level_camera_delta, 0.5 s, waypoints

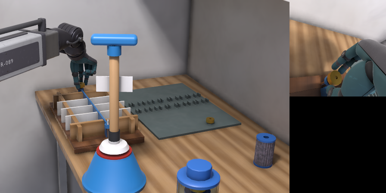R -213 591 1604, 0 100 -1, 28 1 96, 31, tips 14 24 122, 24 70 123, 6 70 123, -8 29 71, -18 31 62. Base. Camera 683, 1 37 93, 100 -2 0

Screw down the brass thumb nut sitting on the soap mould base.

R500500501500386502490t501505500i500495500m500495500r499501507l500502508 B500500500
